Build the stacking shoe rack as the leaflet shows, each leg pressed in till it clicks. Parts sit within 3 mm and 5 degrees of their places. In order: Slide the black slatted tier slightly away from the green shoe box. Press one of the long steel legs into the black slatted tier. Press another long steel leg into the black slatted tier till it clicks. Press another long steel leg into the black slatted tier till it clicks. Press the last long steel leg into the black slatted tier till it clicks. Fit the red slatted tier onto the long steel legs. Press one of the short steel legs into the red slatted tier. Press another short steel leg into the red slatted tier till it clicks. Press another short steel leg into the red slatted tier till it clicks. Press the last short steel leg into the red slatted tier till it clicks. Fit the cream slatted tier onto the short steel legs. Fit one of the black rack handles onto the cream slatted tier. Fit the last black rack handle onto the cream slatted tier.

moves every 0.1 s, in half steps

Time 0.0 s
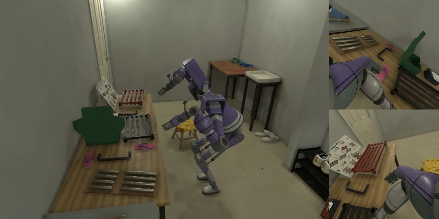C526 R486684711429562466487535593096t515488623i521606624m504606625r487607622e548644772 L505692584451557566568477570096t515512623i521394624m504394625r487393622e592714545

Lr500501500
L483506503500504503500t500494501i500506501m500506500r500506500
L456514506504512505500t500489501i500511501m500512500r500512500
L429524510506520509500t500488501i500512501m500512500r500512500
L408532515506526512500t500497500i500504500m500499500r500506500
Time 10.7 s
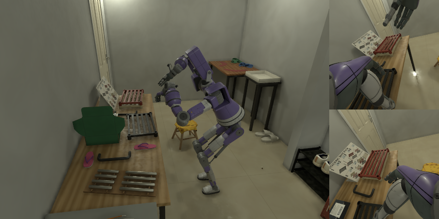C526 R487658711429562466487535593096t515488623i521606624m504606625r487607622e558610767 L493683660504599516572508431070t515496625i521411625m504411626r487410622e531682580

R500456500e510448493 L498458499e505458504
R500456500e510446493 L500456500e505458504
R500456500e511446491 L500456500e505456504
R500458500e511446491 L500458500e506458502
R500460500e510448493 L500460500e506460502
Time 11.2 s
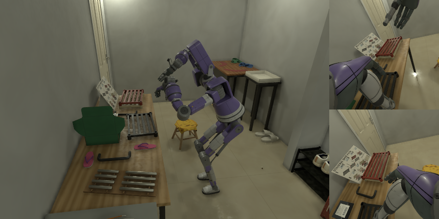C526 R487647711429562466487535593096t515488623i521606624m504606625r487607622e561596765 L493672660504599515572508431070t515496625i521411625m504411626r487410622e532671581

R500460500e510448493 L500460500e506460502
R500460500e511444491 L500460500e508460503
R500464500e508442489 L500464500e510462503
R498474499e504444488 L500472500e513466502
R497484500e503460490 L500486500501500498500e510480503
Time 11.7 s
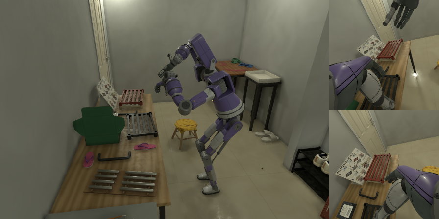C526 R487638711429562466487535593096t515488623i521606624m504606625r487607622e563581763 L493663660504599515572508431070t515496625i521411625m504411626r487410622e534661581

R499496502e503480492
R500502500
L500498500
hold
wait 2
B502502500
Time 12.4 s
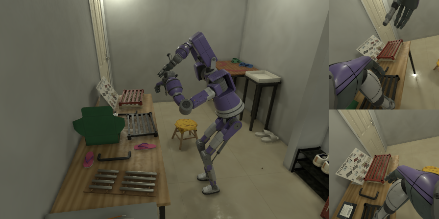C526 R486637711429562466487535593096t515488623i521606624m504606625r487607622e563579762 L493662660505599516572508432070t515496625i521411625m504411626r487410622e535660581

B504506500
B507510500
B509514501
B512517501
B514521501
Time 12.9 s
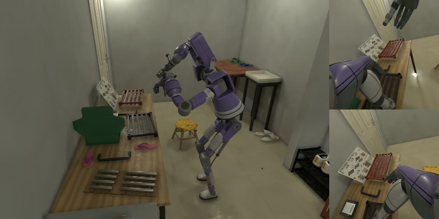C526 R483637705429562466486535593096t515488623i521606624m504606625r487607622e559579755 L490662654504599516573508432070t515496625i521411625m504411626r487410622e532660575

B517524501
B519527501
B520529501
B522531501
R502500501 B524534501
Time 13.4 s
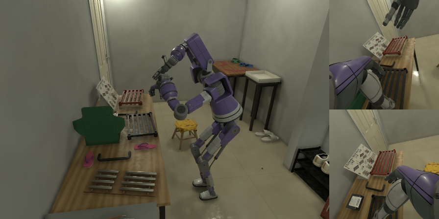C526 R474637689429562466486535592096t515488623i521606624m504606625r487607622e551579740 L482662638504599516573508432070t515496625i521411625m504411626r487410622e524660560

B525536501
L497500498 B526538502
B527539502
B527540502
B527539501
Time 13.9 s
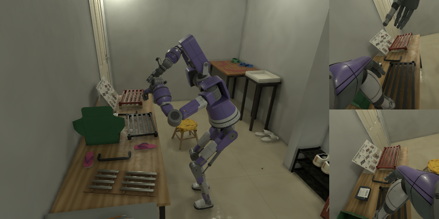C526 R462637667430562465486535592096t515488623i521606624m504606625r487607622e539579718 L470662616504599516573508432070t515496625i521411625m504411626r487410622e513660538

B528540501
B528540502
B527539502
B526538502
B525536501
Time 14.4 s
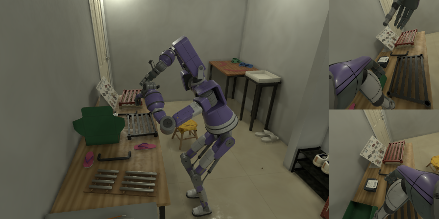C526 R450637643430562465485535592096t515488623i521606624m504606625r487607622e526579695 L458662593504599516574508433070t515496625i521411625m504411626r487410622e501660515

B524534501
B523533501
B521531501
B519528501
B517524501
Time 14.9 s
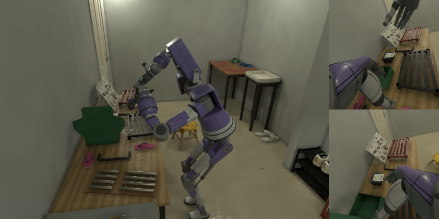C526 R440637624430562465485535592096t515488623i521606624m504606625r487607622e516579677 L448662574504599516574508433070t515496625i521411625m504411626r487410622e492660496

B515521501
B513518501
B511515501
B508511501
B505508500
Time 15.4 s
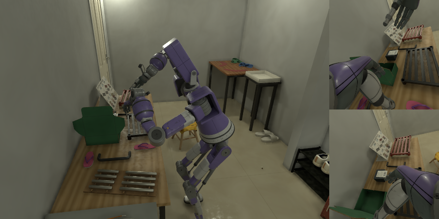C526 R435637614430562464484535592096t515488623i521606624m504606625r487607622e510579667 L443662564504599516574508433070t515496625i521411625m504411626r487410622e487660486

hold
hold
hold
hold
hold
